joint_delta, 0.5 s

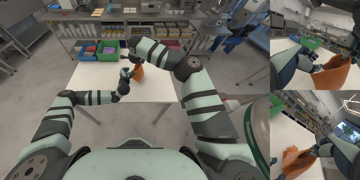R joints 103 0 86 62 85 39 -3, 649 -35 993, 28 -2 -96, 86 -43 26, 0, tips 12 33 106, 18 43 106, 2 43 107, -11 38 102. L joints 71 28 78 107 -51 78 -57, 602 37 953, 74 -56 -37, -62 -78 -7, 24, tips 13 -21 104, 18 -58 105, 3 -58 106, -10 -58 102. Torso joints 689. Base. Head 0 56. Camera 127 1 1410, 56 0 -83, 0 -100 0

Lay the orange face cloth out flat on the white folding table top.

R500500500500500500500501t502523491i499488495m502490495r500500500 L478485554476549488497501t500500500i500500500m500501499r500500500
